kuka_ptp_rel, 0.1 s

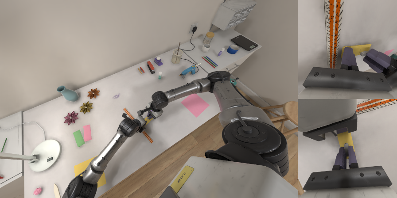R joints 41 58 -72 129 62 -67 -19, 348 -188 36, 3 34 -94, 100 -9 0, 10. L joints 40 11 -75 106 46 -75 82, 350 -120 16, 0 -47 -88, 0 -88 47, 0. Torso joints 282. Base. Camera 207 -42 672, 34 -31 -89, -68 -73 0

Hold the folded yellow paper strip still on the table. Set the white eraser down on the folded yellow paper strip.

R: PTP_REL {A1 -0.28, A2 -0.41, A3 -0.22, A4 -0.48, A5 -0.47, A6 0.27, A7 -0.03}
R: GRIP(0.0)
L: PTP_REL {A1 0.02, A2 0.09, A3 0.02, A4 0.05, A5 0.04, A6 -0.01, A7 -0.04}
L: GRIP(1.2)
